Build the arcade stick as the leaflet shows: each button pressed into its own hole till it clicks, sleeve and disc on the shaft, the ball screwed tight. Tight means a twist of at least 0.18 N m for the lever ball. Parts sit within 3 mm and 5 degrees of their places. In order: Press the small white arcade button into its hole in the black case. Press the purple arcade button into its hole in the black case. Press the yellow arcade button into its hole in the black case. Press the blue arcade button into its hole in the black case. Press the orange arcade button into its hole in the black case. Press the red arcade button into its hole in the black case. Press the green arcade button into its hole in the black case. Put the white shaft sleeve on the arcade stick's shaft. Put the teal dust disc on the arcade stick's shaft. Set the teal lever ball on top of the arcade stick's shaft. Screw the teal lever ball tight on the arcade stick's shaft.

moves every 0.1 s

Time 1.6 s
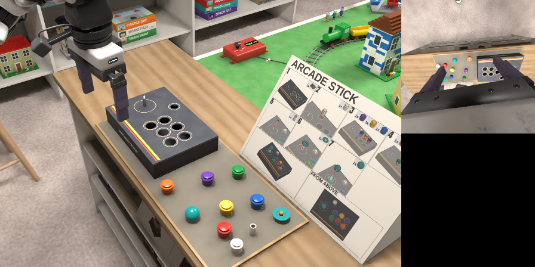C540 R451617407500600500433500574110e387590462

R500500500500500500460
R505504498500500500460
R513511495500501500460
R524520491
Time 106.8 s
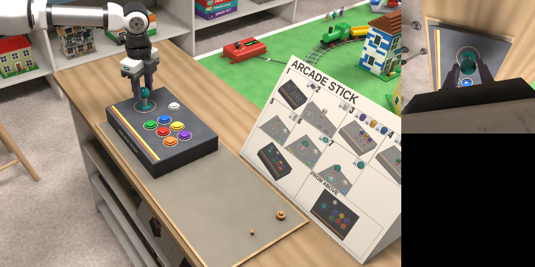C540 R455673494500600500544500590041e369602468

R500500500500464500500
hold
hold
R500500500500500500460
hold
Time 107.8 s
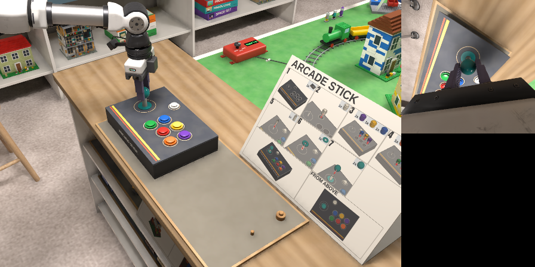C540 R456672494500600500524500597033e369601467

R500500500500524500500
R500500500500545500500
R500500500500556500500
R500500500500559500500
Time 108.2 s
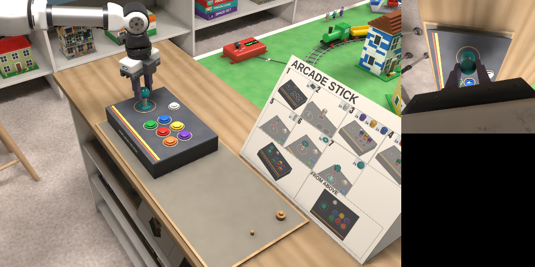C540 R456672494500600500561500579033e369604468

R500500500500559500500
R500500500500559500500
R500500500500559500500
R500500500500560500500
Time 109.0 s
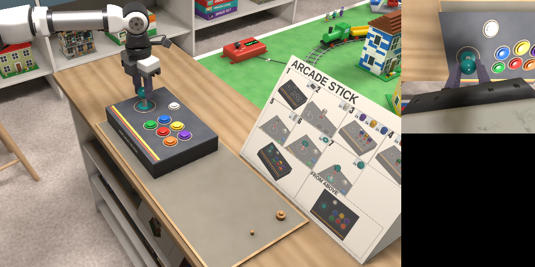C540 R456672493500600500565500424033e368610470

R499501500501559500500
R499501500500559500500
R499501500500559501500
R499501500500560501500
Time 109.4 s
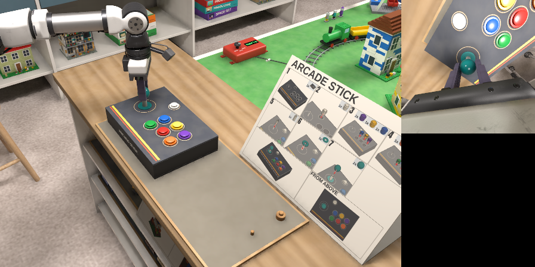C540 R456672493500600500487500401033e368613470

R499501500500560500500
R499501500500559500500
R499501500500559500500
R499501500501559500500
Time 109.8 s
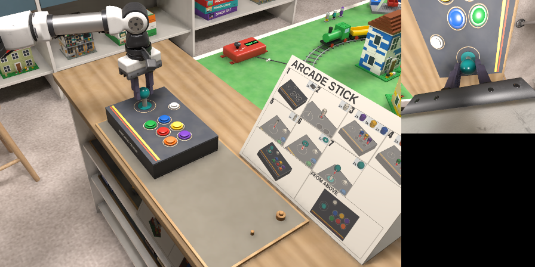C540 R456673493500600500418500443033e368615470

R499501501501559500500
R499501501500559500500
R499501501500559500500
R499501500500559500500
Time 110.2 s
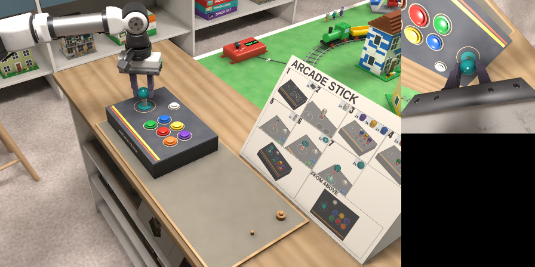C540 R456673493500600500403500523033e368617470

R499501500500559500500
R499501500500556500500
R499501501500536500500
R499501501500515500500
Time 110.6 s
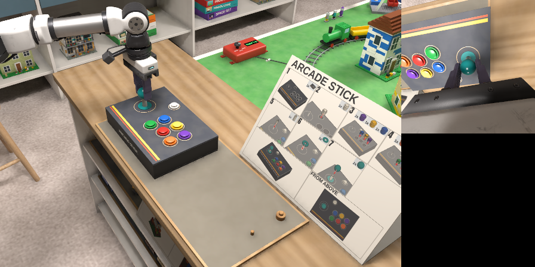C540 R456673493500600500442500581033e368618471

hold
hold
R499501500500499500514
R499501500500499500508
hold
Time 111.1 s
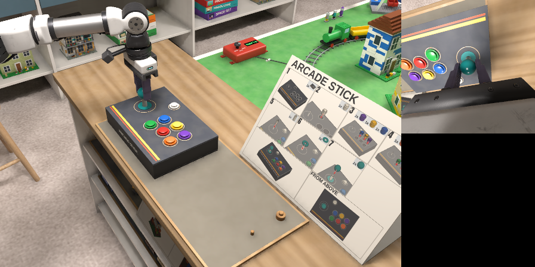C540 R456673493500600500444500583033e368618471

hold
hold
hold
R501500500500496500500
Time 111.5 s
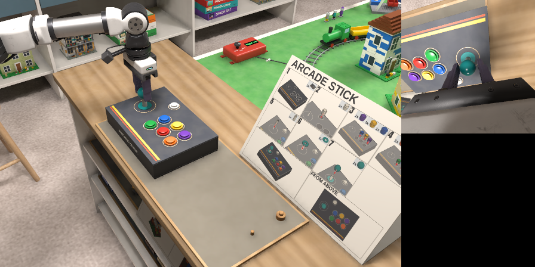C540 R455673493500600500444500583041e368618471

R501500500500477500500
R500499500500455500500
R500499500500443500500
R500499500500441500500e500499500
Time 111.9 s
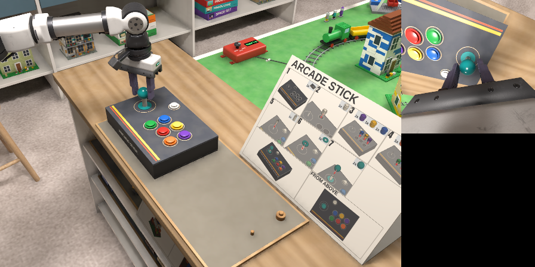C540 R456673493500600500406500534041e368617470

R500500500500441500500
R500500500500441500500
R500500500500441500500
R500500500500441500500
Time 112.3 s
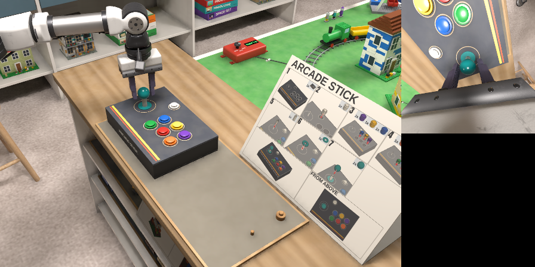C540 R456673493500600500411500454041e368616470

R500500500500441500500
R500500500500441500500
R500500500500441499500
R500500500500440499500
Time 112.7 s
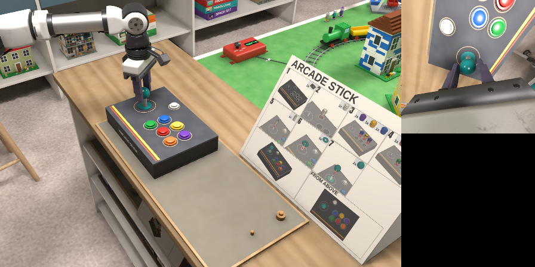C540 R456673493500600500475500403041e368613470

R500500500500440500500
R501500500500441500500e503497500
R501500500500441500500
R500500500500441500500
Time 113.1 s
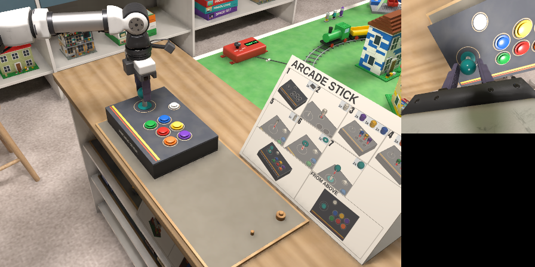C540 R456673493500600500556500417041e368612470

R500499500500441500500
R500500500500441500500
R500500500500441500500
R500500500500441500500
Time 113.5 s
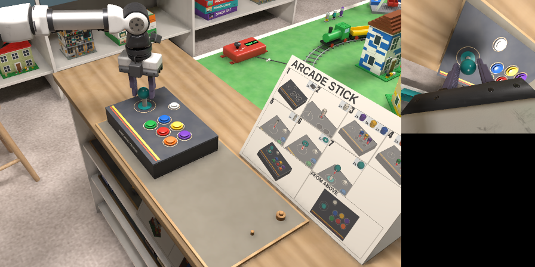C540 R456673494500600500599500485041e368608469

R500499500500441500500
R500500500500441500500
R500500500500441499500
R500500500500444500500e501496499
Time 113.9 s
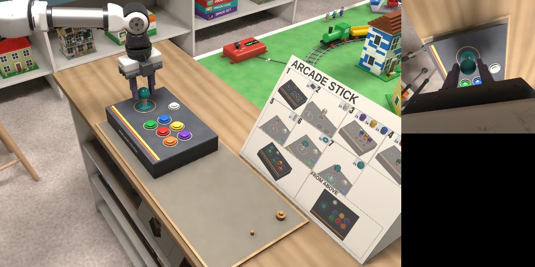C540 R456673494500600500577500563041e369605468

R500500500500464500500
R500500500500485500500
R500500500
R500500500500500500460
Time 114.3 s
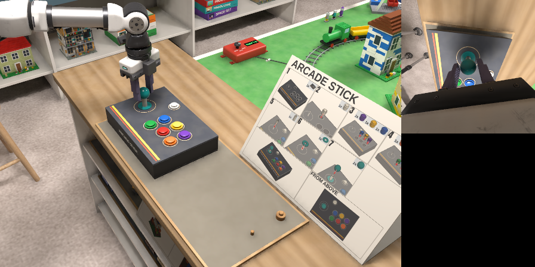C540 R456673494500600500561500579041e369604468

hold
hold
hold
hold
hold
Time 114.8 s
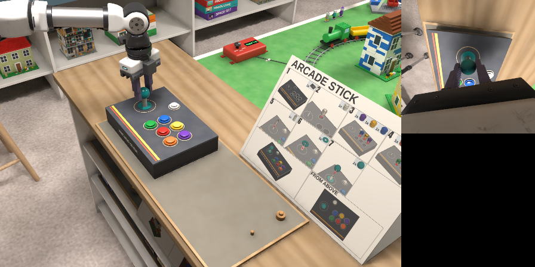C540 R456673494500600500561500579034e369604468

R500500500500504500500
R500500500500521500500
R500500500500540500500
R500500500500551500500
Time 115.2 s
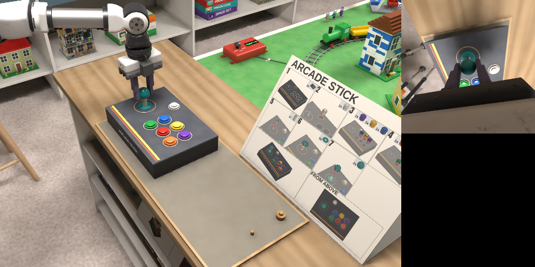C540 R456673494500600500586500551034e369605469

R500500500500553500500
R500500500500554500500
R500500500500554500500
R500500500500553500500
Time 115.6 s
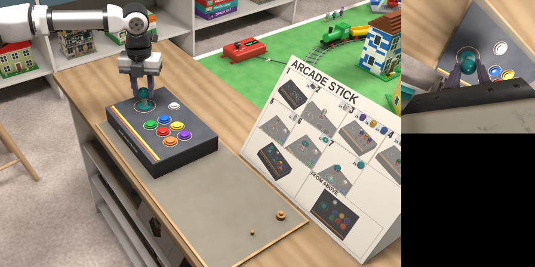C540 R456673493500600500598500478034e368608469

R500500500500553500500
R500500500500553500500
R500500500500554500500
R500500500500554500500
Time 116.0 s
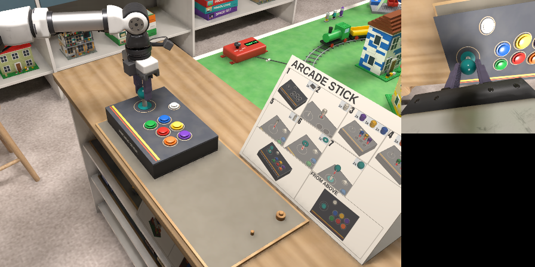C540 R456673493500600500556500417034e368611470

R500500500500553500500
R499500500500553500500
R499500500500554500500
R499500500500554500500
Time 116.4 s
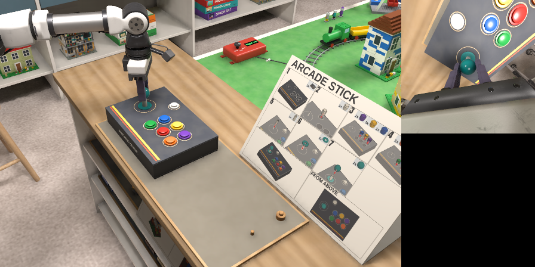C540 R456673493500600500484500401034e368613470

R500500500500553500500
R500500500500553500500
R500500500500553500500
R499500501500554500500
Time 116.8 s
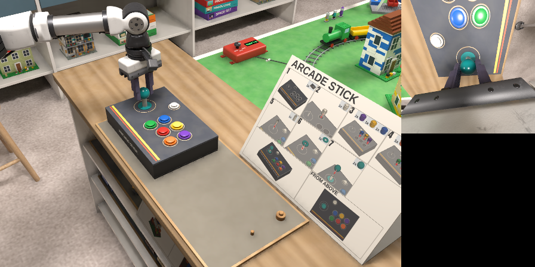C540 R456673493500600500421500439034e368615470

R499500501500553500500
R499500501500550500500
R499500500500546500500
R500500500500540499500
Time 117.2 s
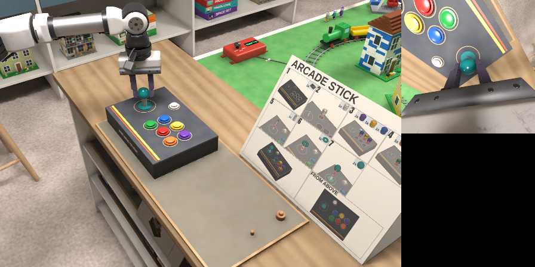C540 R456673494500600500400500502035e368617470

R500500499500534500500
R499500500500526500500
R499500500500521501500
R499500500500515500500
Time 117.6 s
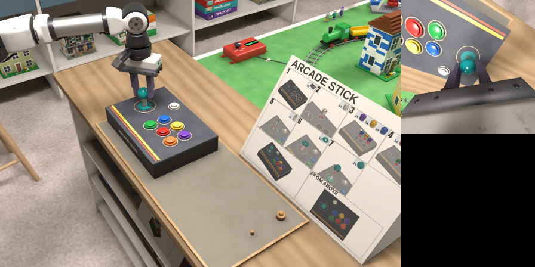C540 R456673494500600499406500535034e368617471

R499500499500511500500
hold
hold
hold
R499500500500501501514
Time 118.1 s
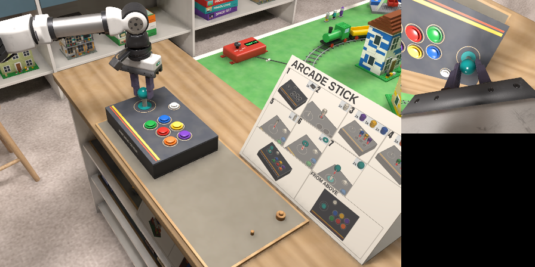C540 R456673494501600500409501541034e368618471

R499500500500501501512
hold
hold
hold
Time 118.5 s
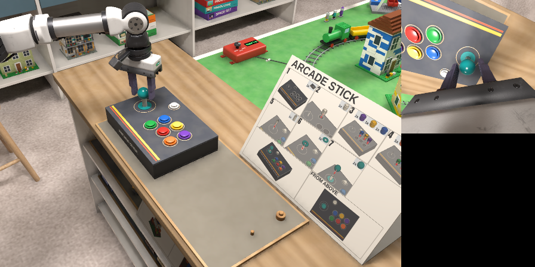C540 R456673494500600500409500542046e368617471

hold
R501496500
R500488500
R498476498
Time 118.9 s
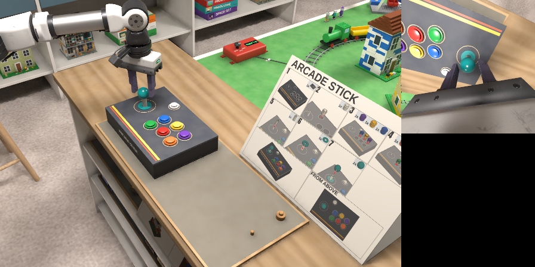C540 R456670494500600500409500542046e368616470

R495466495
R489463490
R483466484
R482473483
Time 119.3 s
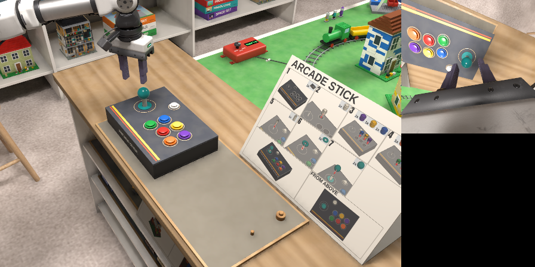C540 R450655489500600500409500542046e364609469

R485481486500500500500
R491490491
hold
hold
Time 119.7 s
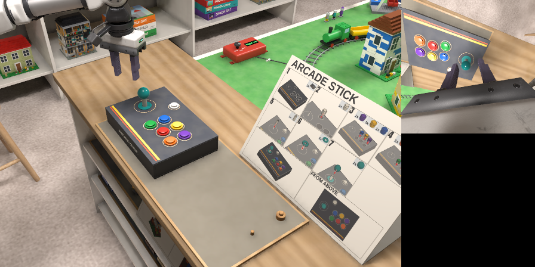C540 R447651486500600500409500542046e359607468

hold
hold
hold
hold
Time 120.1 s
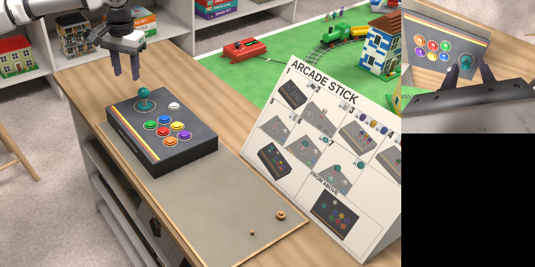C540 R447652486500600500409500542046e359607468

hold
hold
hold
hold
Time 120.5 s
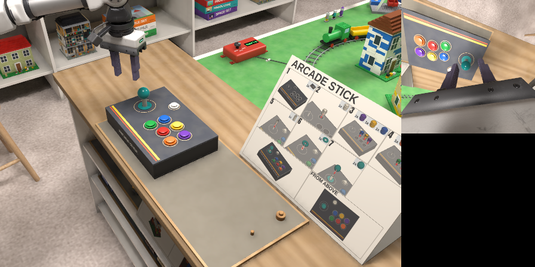C540 R447652486500600500409500542046e359607468

done
